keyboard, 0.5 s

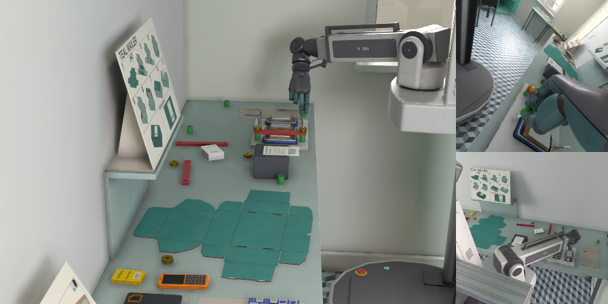R 276 838 2552, 0 100 -1, -10 -1 -100, 11, tips 15 34 122, 24 59 122, 6 60 123, -8 29 68, -17 31 60. Base. Camera 941, 0 37 93, 100 0 0

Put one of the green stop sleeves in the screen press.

> a1 f12 x11 thumb -1 -10 4 index 1 6 1 middle 0 5 2 ring -1 1 0 little 0 0 4
